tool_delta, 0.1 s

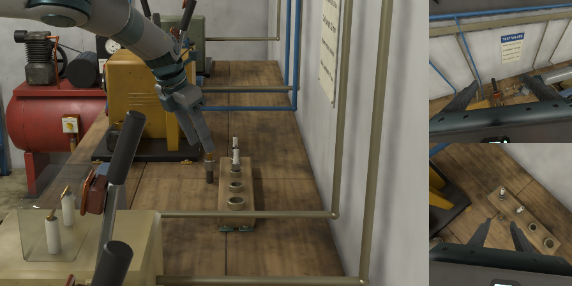R -37 501 1362, 32 92 23, 59 0 -81, 56. L -198 44 1569, 82 50 -27, -27 -8 -96, 128. Camera 612, 0 35 94, 100 1 0

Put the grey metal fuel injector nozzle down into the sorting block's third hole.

R500500506500499500500 L500500500500500500500
